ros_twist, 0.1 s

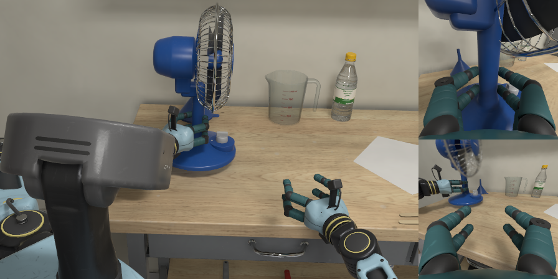R 619 122 97, 44 90 -5, 90 -44 0, 56, tips 19 -36 131, 19 36 131, -19 36 131, -19 -36 131. L 638 482 110, 95 31 -3, 31 -95 0, 26, tips 18 21 129, 19 -21 130, -19 -21 130, -19 21 130. Camera -102 -337 681, 60 63 -49, 73 -69 2

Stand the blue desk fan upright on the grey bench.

right_twist: {linear: {x: 0.000, y: 0.000, z: 0.000}, angular: {x: 0.00, y: 0.00, z: 0.00}}
right_gripper: {position: 0.056}
right_thumb: {thumb_x: 0.000, thumb_y: 0.000, thumb_z: 0.000}
right_index: {index_x: 0.000, index_y: 0.000, index_z: 0.000}
right_middle: {middle_x: 0.000, middle_y: 0.000, middle_z: 0.000}
right_ring: {ring_x: 0.000, ring_y: 0.000, ring_z: 0.000}
left_twist: {linear: {x: 0.004, y: 0.001, z: 0.001}, angular: {x: 0.00, y: 0.00, z: 0.00}}
left_gripper: {position: 0.011}
left_thumb: {thumb_x: 0.000, thumb_y: 0.000, thumb_z: 0.000}
left_index: {index_x: 0.000, index_y: 0.000, index_z: 0.000}
left_middle: {middle_x: 0.000, middle_y: 0.000, middle_z: 0.000}
left_ring: {ring_x: 0.000, ring_y: 0.000, ring_z: 0.000}
